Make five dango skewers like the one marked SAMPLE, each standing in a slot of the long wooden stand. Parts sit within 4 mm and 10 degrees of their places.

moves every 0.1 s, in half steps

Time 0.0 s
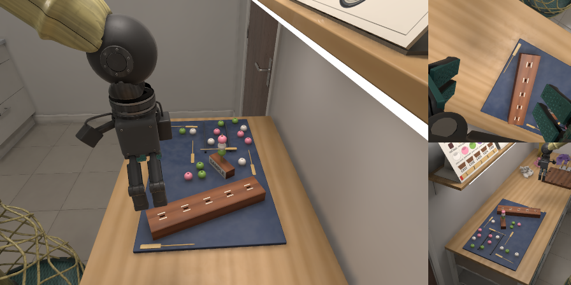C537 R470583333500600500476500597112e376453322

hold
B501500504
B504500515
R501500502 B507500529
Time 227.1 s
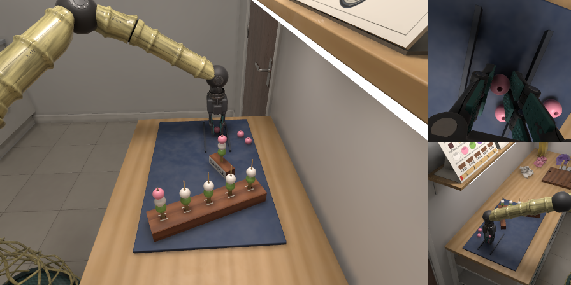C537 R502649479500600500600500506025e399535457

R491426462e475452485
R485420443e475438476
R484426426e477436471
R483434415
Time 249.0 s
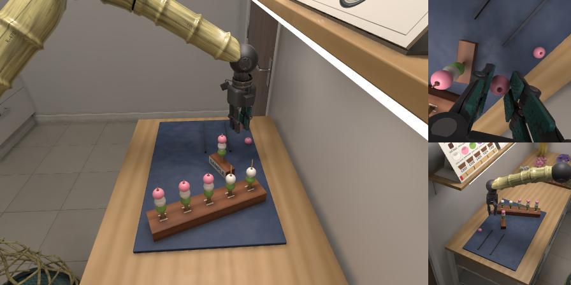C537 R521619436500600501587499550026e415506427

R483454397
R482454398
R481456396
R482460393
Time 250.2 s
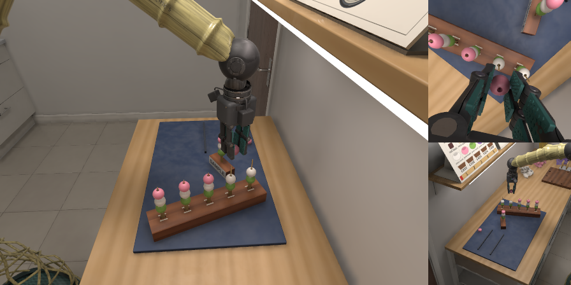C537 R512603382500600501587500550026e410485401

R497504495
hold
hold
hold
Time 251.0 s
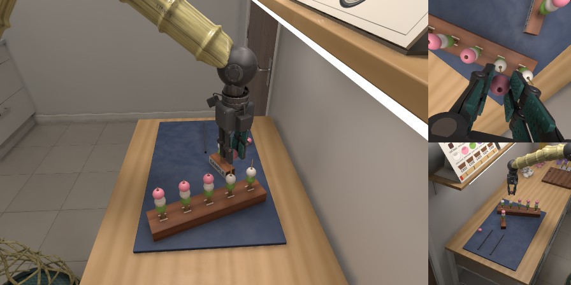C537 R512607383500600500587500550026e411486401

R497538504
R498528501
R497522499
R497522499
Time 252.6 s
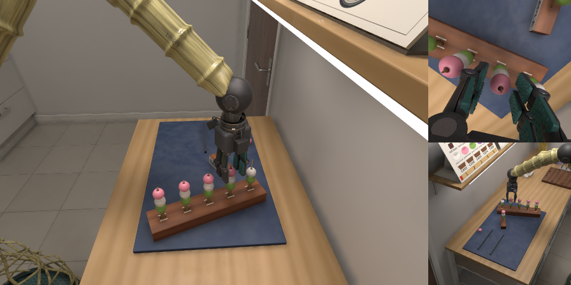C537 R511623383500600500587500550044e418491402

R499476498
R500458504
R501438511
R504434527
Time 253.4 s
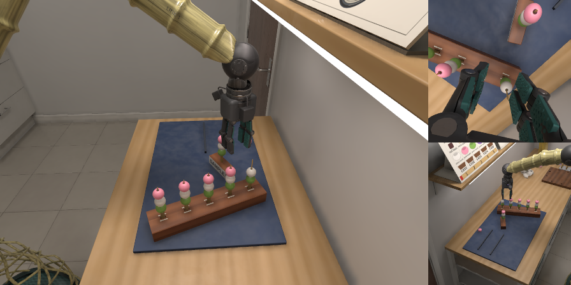C537 R516608399500600500587500550044e412491410

R529526601
R527532600
R527538598
R528544595
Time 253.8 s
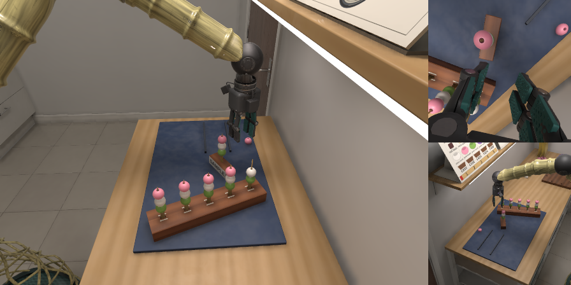C537 R522614418500600499587500550044e416502421

R526548594
R525550592503500501505
R527552592e525566539
R527554587
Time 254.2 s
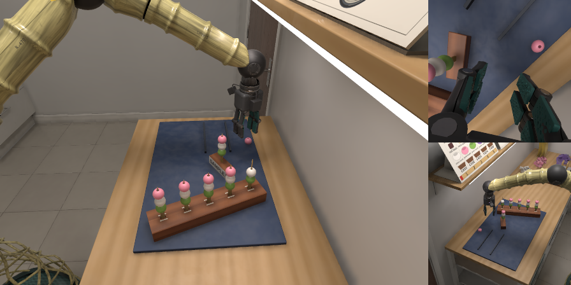C537 R527625439499600499587501550048e421516430

R523556584502500499497
R520552573
R518548560
R515544548
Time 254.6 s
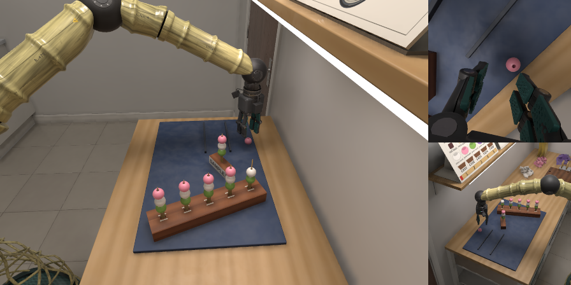C537 R533638458499600499587501550046e426530436

R510538535
R506528522
R503516510
R499508503
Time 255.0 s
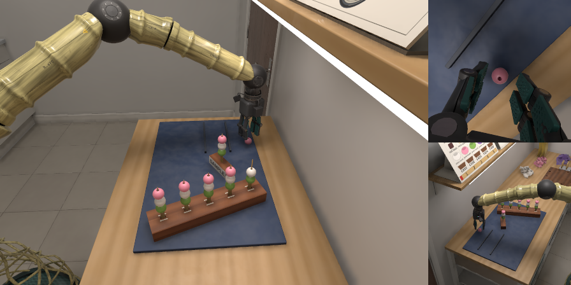C537 R535645464499600500587501550046e429536438

hold
hold
hold
R499508498
R499518498499500498500
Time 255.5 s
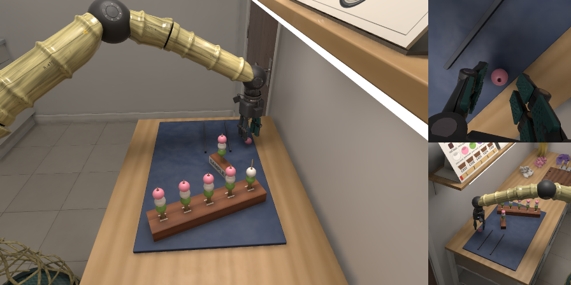C537 R535646464499600500587500550046e429537438

R499528498
R500534500
R500528500
R498516501
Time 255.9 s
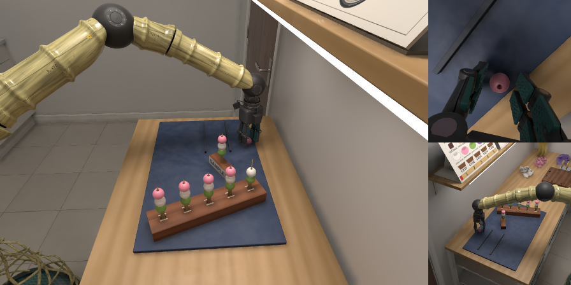C537 R535653463500600500587500550046e430540439

R497504499
hold
hold
R498498501500500500475
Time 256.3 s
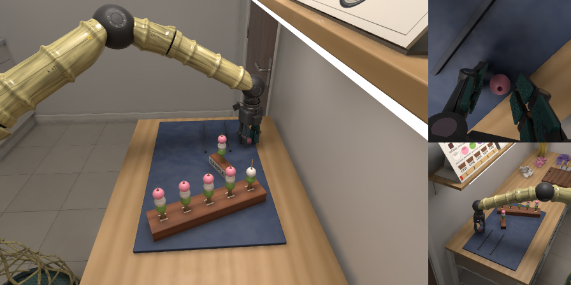C537 R535653463500600500587500550046e431541439

hold
hold
hold
hold
hold
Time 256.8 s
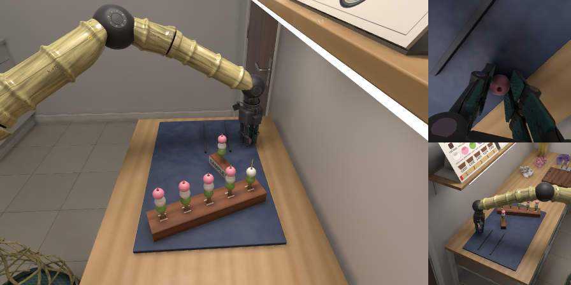C537 R535653463500600500587500550026e431541439

R499486498502500499494
R499470494e491484500
R496450473e486466494
R493438453e487448482
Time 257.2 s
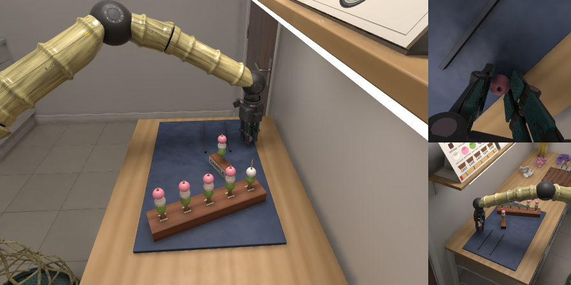C537 R535648461500600500587499550026e429537438

R492430433e488436470
R491430422498500501500
R491434418
R491436418
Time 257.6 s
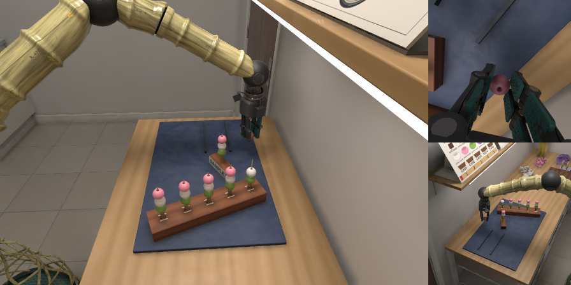C537 R533633445501600501587499550026e426522431

R491436413
R490438411
R490440411
R490442411
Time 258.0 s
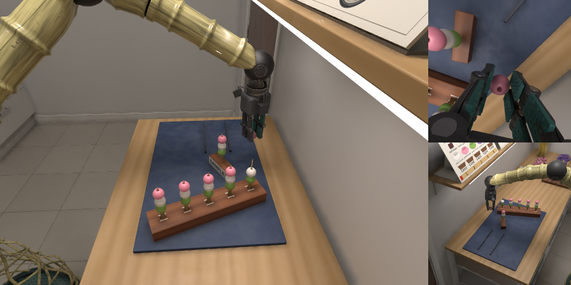C537 R532620426501600501587499550026e423509421

R490442411e486458462
R492444410
R491450413
R491454418
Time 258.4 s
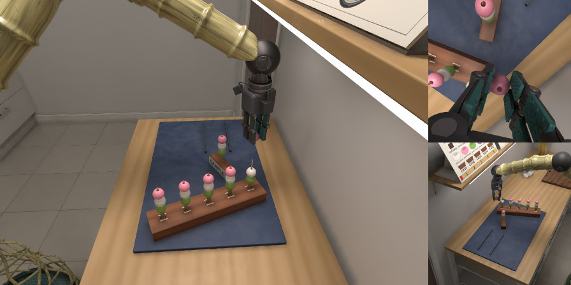C537 R530609407501600501587499550026e421500412

R493464426
R493472435
R493482448
R496490460
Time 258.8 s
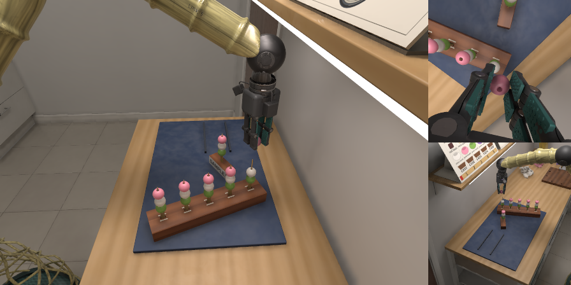C537 R529603393500600501587499550026e420494404

R497500475
R498508487
hold
R497500499
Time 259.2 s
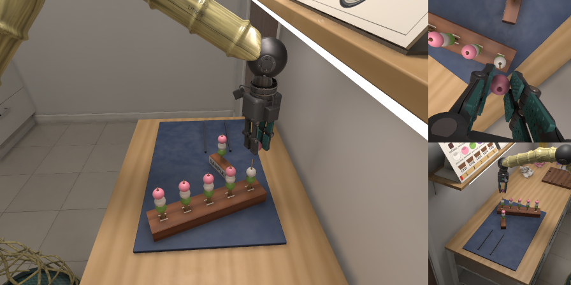C537 R529604389500600500587500550026e421494403

hold
hold
hold
hold
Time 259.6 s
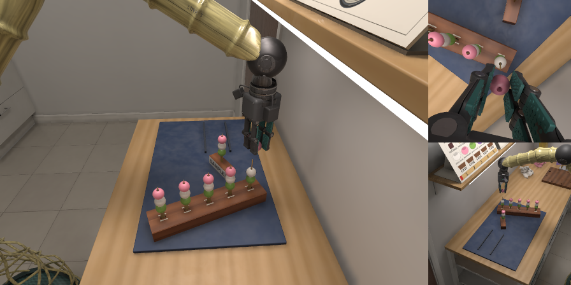C537 R528603389500600500587500550026e421494403

R497508504
R494516505
R495530507
R495538507
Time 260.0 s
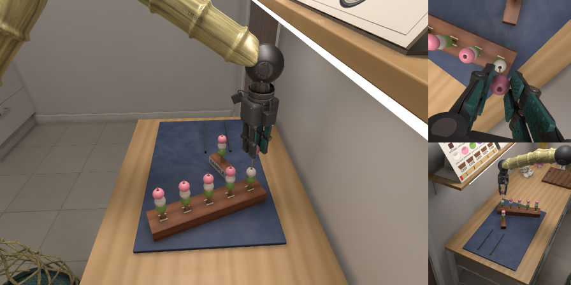C537 R528609390500600500587500550026e421495403

R495536504
R498526501
R498520501
R498520501
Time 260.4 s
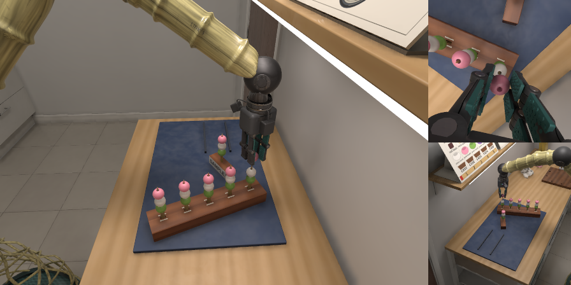C537 R528615390500600500587500550026e424497404

R498530501
R497538499
R499534498e513516509
R500522500e509512509
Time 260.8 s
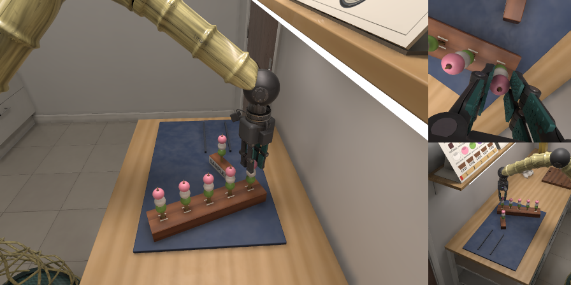C537 R528622390500600500587500550026e426500405

R498508501
hold
hold
hold
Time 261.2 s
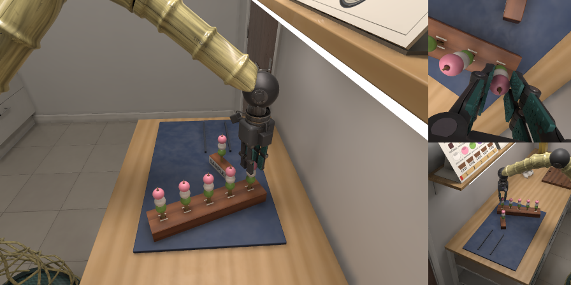C537 R528623390500600500587500550026e427501405

R498500501500500500518
hold
hold
hold
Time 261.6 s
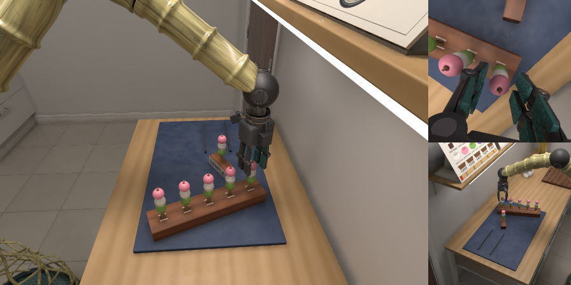C537 R528623390500600500587500550044e427501405

R498496501
R498484501
R497466499
R492438497499500498500
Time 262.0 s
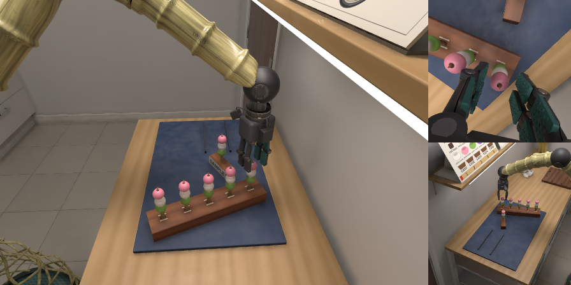C537 R527618390500600500587500550044e426499405

R482414495499500494540
R460406491500500487540
R437412484501500479540
R419424479500500478500
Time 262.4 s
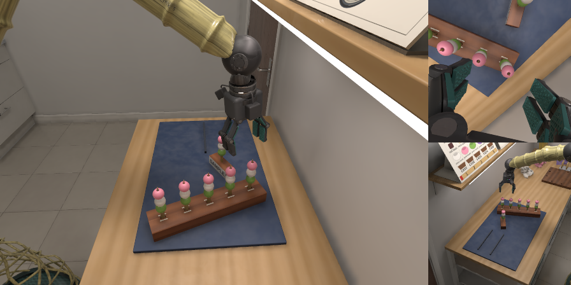C537 R518600388512599501586489550090e409487404

R408436476500500478500
R405448475500500478500
R405458473500500478500
R407464474500500482500
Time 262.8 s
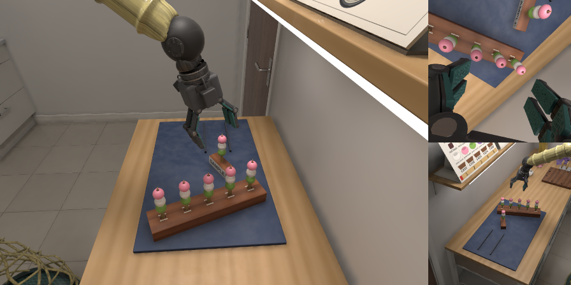C537 R497589382529596502583474550090e382473399

R413470476500500487500
R434480483499500494500
R460490491
R485498496498500501500
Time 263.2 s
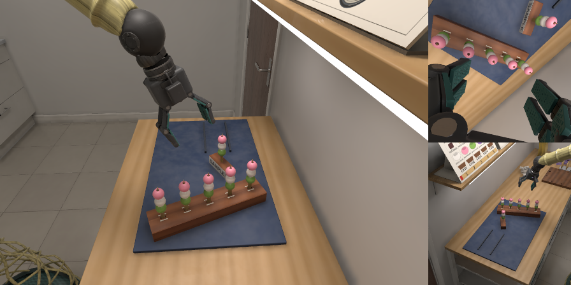C537 R485585378534594502581469550090e365467395

hold
hold
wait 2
R498498501
hold
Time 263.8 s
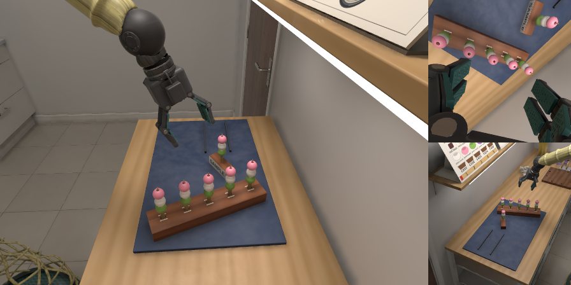C537 R485585378534594501581470550090e365467395

hold
hold
hold
hold
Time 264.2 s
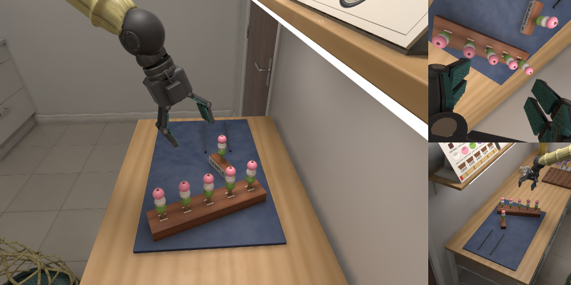C537 R485585378534594501581470550090e365467396

hold
hold
hold
hold
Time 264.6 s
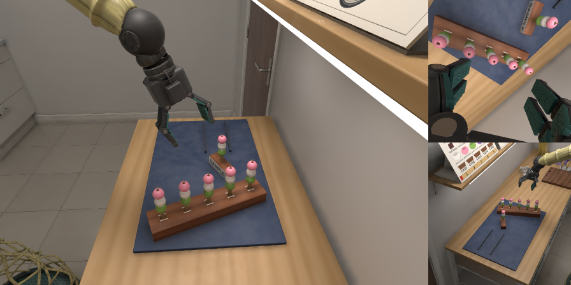C537 R485585378534594501581470550090e365467396

done
